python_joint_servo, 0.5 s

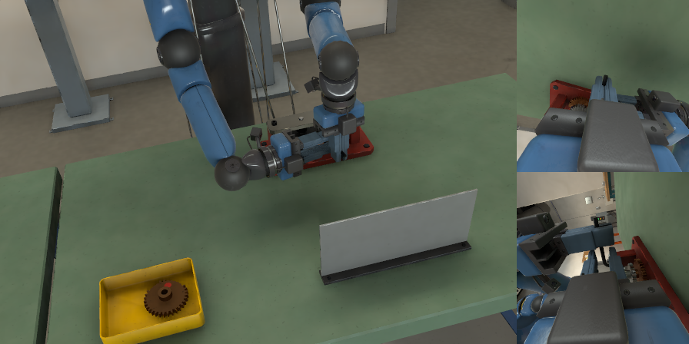R joints 6 12 52 91 -89 -26, 488 -35 108, 13 99 0, 0 0 -100, 24. L joints -29 25 72 0 -97 21, 526 -29 97, 0 0 -100, -13 -99 0, 5. Torso joints 844. Base. Camera 1275 -585 807, -70 34 -63, 50 86 -10
right.servo_j([0.107, 0.207, 0.911, 1.583, -1.548, -0.455])
right.gripper.move(0.024)
left.servo_j([-0.502, 0.443, 1.259, -0.002, -1.701, 0.371])
left.gripper.move(0.005)
torso.move(0.844)
base.move(0.000, 0.000, 0.000)

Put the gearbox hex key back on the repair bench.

right.servo_j([0.098, 0.205, 0.915, 1.587, -1.539, -0.453])
right.gripper.move(0.000)
left.gripper.move(0.000)
